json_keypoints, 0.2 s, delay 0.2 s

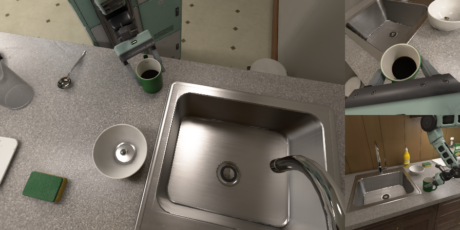R 566 -194 231, 78 1 -63, 1 -100 0, 78. Camera 897 -307 753, -32 18 -93, 55 84 -3
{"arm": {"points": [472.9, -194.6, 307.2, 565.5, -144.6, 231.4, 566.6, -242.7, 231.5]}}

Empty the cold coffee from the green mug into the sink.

{"arm": {"points": [489.6, -191.7, 335.3, 580.5, -142.5, 260.2, 585.3, -230.2, 259.9]}}
